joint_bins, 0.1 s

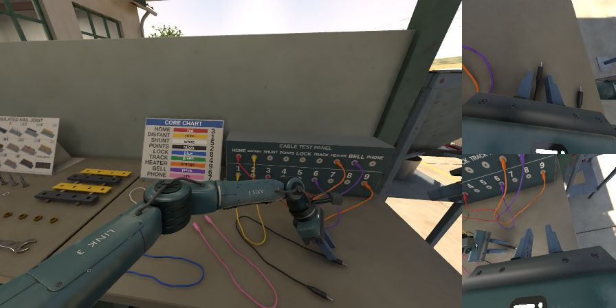R joints 141 89 -118 117 -96 79 29, 448 -415 235, 59 0 -81, 0 -100 0, 26. L joints 82 -9 -95 57 -62 57 -57, 439 -226 36, -24 -60 -77, -93 36 1, 26. Torso joints 386. Base. Camera 121 11 466, 90 11 -43, 12 -99 0

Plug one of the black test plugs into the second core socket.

128 128 128 128 128 128 128 61 126 126 127 125 128 128 126 61 128 128 128 128
